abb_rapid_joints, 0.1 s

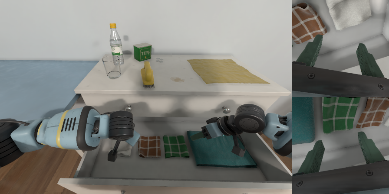R joints 102 64 -77 114 82 -59 29, 519 -240 682, 22 40 -89, -36 88 30, 62. L joints 109 27 -87 113 50 -94 52, 521 87 679, 38 8 -92, 48 83 27, 62. Torso joints 232. Base. Head 0 40. Camera 252 0 1140, 77 0 -64, 0 -100 0
T_ROB_R: MoveAbsJ [102.3,63.7,-77.4,114.1,81.9,-59.1,29.1], vmax, fine, tool0;
T_ROB_R: g_MoveTo 61.6;
T_ROB_L: MoveAbsJ [109.1,26.8,-86.9,112.9,50.4,-94.2,52.1], vmax, fine, tool0;
T_ROB_L: g_MoveTo 62.4;
Set_torso [231.6];
Set_base [0.0,0.0,0.0];
Set_head [0.0,40.0];

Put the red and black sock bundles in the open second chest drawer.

T_ROB_R: MoveAbsJ [104.4,62.1,-77.4,114.6,82.9,-64.2,23.9], vmax, fine, tool0;
T_ROB_R: g_MoveTo 67.6;
T_ROB_L: MoveAbsJ [110.5,30.6,-86.2,115.2,54.9,-91.9,42.2], vmax, fine, tool0;
T_ROB_L: g_MoveTo 68.4;
Set_base [0.0,0.1,0.0];
